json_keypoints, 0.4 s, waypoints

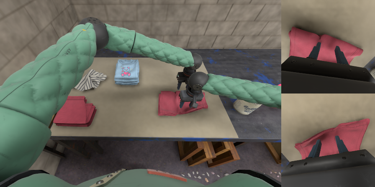R 533 -272 899, 0 0 -100, -4 100 0, 47. L 675 -285 899, 0 0 -100, 6 -100 0, 47. Base. Head 0 52. Camera 139 -5 1521, 61 0 -79, 0 -100 0
{"right": {"points": [532.9, -271.9, 1019.0, 534.0, -305.9, 899.1, 531.4, -238.9, 898.8]}, "left": {"points": [675.7, -284.6, 1018.8, 677.3, -318.4, 898.9, 673.6, -251.2, 898.8]}, "base": [0.0, 0.0, 0.000], "head": [-0.001, 0.899]}

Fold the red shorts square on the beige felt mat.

{"right": {"points": [555.0, -441.6, 1020.7, 553.5, -466.2, 898.6, 558.1, -399.5, 903.5]}, "left": {"points": [666.9, -451.9, 1019.9, 666.7, -476.6, 897.7, 668.0, -409.6, 902.7]}, "base": [0.1, 0.0, 0.000]}
